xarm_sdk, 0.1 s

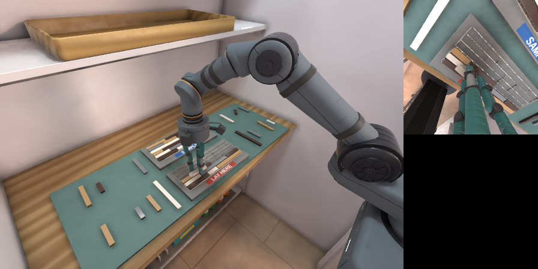R 610 105 73, -11 -1 -99, 99 -10 -11, 24. Camera 256 472 612, 54 -58 -61, -71 -70 4
arm.set_servo_cartesian([609.9, 104.9, 72.5, -173.6, 1.2, 84.6])
arm.set_gripper_position(159)

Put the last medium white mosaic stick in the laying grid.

arm.set_servo_cartesian([615.7, 49.6, 70.5, -172.6, 1.7, 86.1])
arm.set_gripper_position(124)
